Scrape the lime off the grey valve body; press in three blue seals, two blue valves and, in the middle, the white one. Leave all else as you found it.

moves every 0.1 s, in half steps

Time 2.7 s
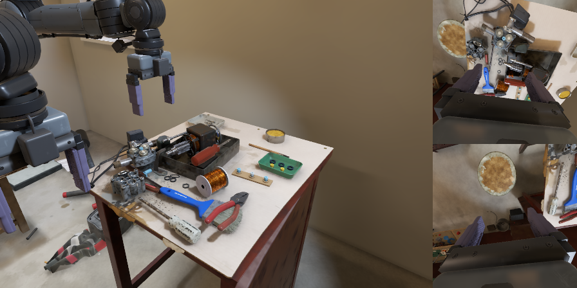C528 R442566327500600500558500581094e352509336 L463561414500600500558500581094e378513445

hold
B502504500
B507515500
B514529500
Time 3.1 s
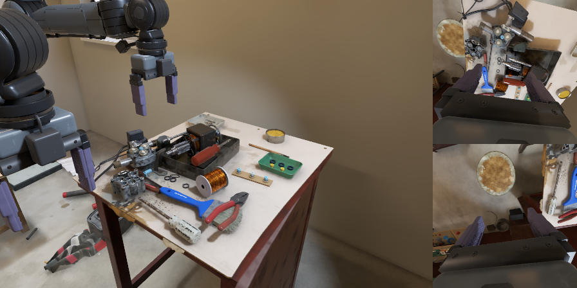C528 R445566329500600500558500581094e354509337 L466562416500600500558500581094e380513447

B519540500
B523547500
B524550500
B522547500
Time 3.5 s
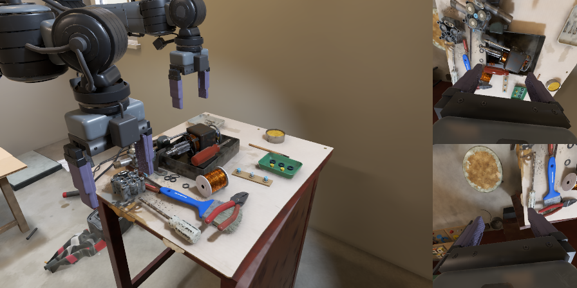C528 R467566341500600500558500581094e374509348 L487561428500600500558500581094e399513457

B519539500
B514527499
B507514499
hold
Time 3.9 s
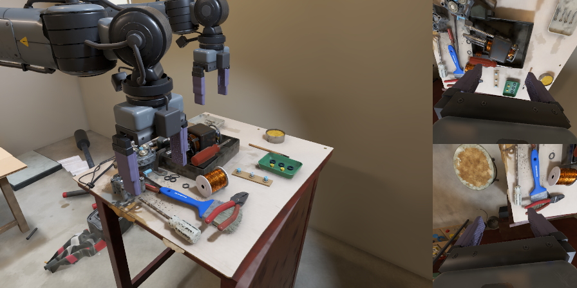C528 R477566346500600500558500581094e386509355 L498561433500600500558500581094e412513464

hold
hold
hold
hold
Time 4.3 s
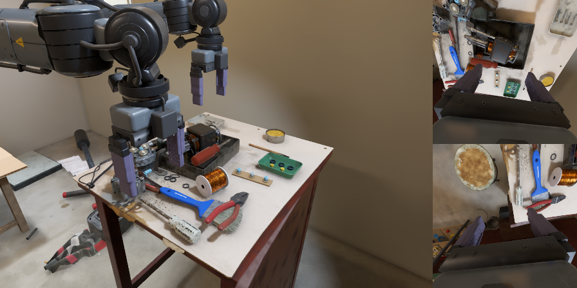C528 R476566346500600500558500581094e386509355 L497561433500600500558500581094e412513464

hold
hold
R500506500 L500506500
R500520500e500518500 L500520500e500518500
R500536500e500536500 L500536500e500536500
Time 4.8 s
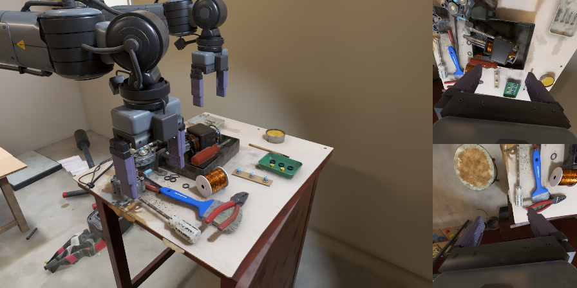C528 R476568346500600500558500581094e386510355 L497564433500600500558500581094e412515464

R498544500e500544500 L498544500e500544500
R500542500e500542500 L500542500e500542500
R500536500e500542500 L500536500e500542500
R500520500e500528500 L500520500e500528500
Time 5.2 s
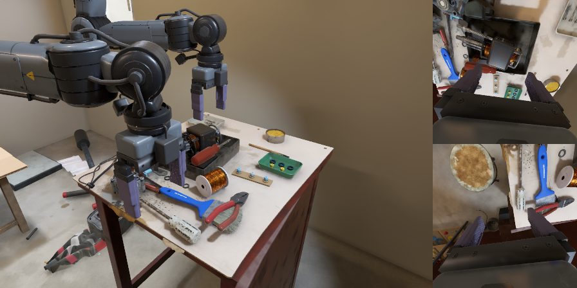C528 R476577346500600500558500581094e386520355 L497573433500600500558500581094e412524464

hold
hold
hold
hold
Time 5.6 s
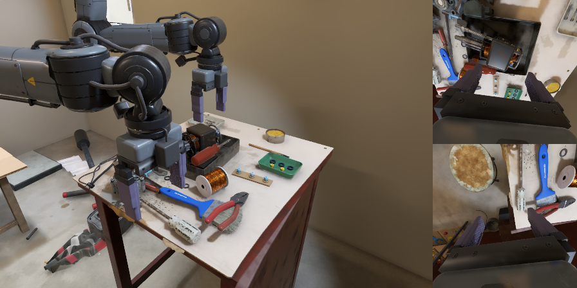C528 R476578346500600500558500581094e386521355 L497573433500600500558500581094e412525464

R490506510502514496497 L501508474500500500496
R483510520504528492494 L503514448500500500492
R477512523504534492500 L500516440
R479512523504534490500 L502514440502500502489
